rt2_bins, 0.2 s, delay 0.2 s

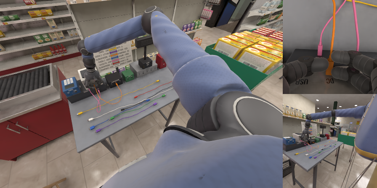R 872 -96 118, 9 15 -98, 4 99 16, 4, tips 0 -14 158, 15 11 160, -15 13 161. Base. Head -36 50. Camera 119 -51 778, 52 -38 -77, -59 -81 0

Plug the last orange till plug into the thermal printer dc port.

0 128 128 128 128 128 128 255 128 128 128 128 128 128 128 128 128 128 128 128 128 128
